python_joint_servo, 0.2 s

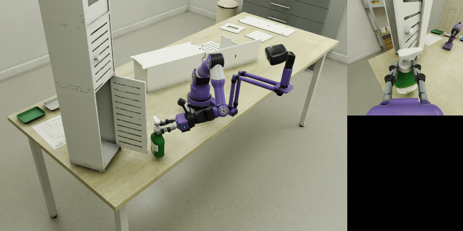R joints -55 40 109 80 11 60, 367 85 154, 75 -61 -25, -63 -78 0, 30. Camera 1178 879 1043, -61 -54 -59, -68 74 2
arm.servo_j([-0.962, 0.690, 1.907, 1.393, 0.191, 1.053])
arm.gripper.move(0.030)

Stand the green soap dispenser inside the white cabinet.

arm.servo_j([-0.917, 0.797, 1.655, 1.368, 0.145, 0.896])
arm.gripper.move(0.020)
